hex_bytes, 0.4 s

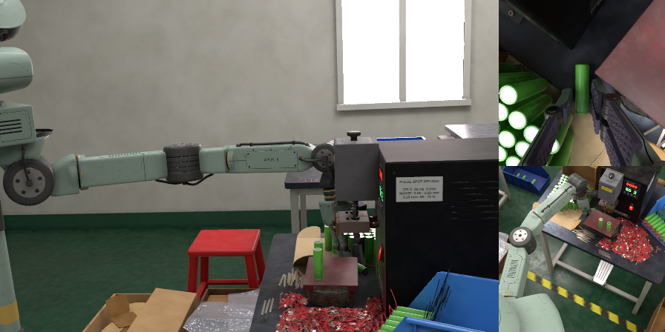R 213 501 1270, 19 97 -13, -88 11 -47, 24. Camera 529, -1 21 98, 100 6 0

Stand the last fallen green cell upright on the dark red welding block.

80180180F800800800FF7
